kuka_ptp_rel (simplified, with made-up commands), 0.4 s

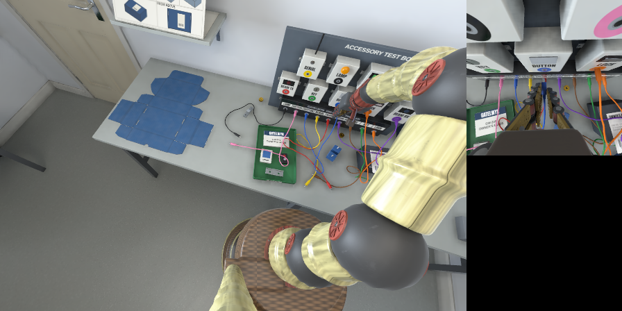R joints 25 6 38 94 15 19 -24, 612 -247 186, 39 -9 -91, -24 -97 0, 10. Torso joints 190. Base. Camera 38 192 910, 43 2 -90, 5 -100 0

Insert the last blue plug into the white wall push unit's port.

PTP_REL {A1 -0.30, A2 2.26, A3 -1.35, A4 -2.13, A5 -2.15, A6 1.59, A7 2.34}
GRIP(0.0)
